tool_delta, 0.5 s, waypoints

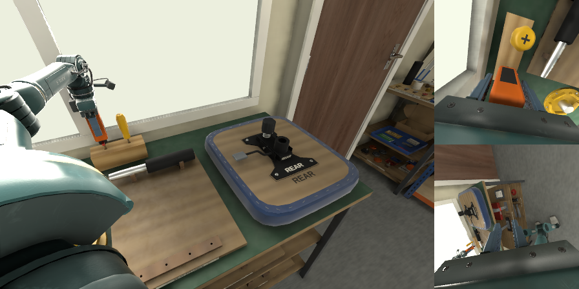R 561 265 -49, -21 77 60, 35 63 -69, 24. L -419 392 599, -1 100 -1, 49 -1 -87, 60. Base. Head 38 38. Camera 557, 0 61 79, 100 0 0

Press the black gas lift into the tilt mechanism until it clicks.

R500500500 L503502446
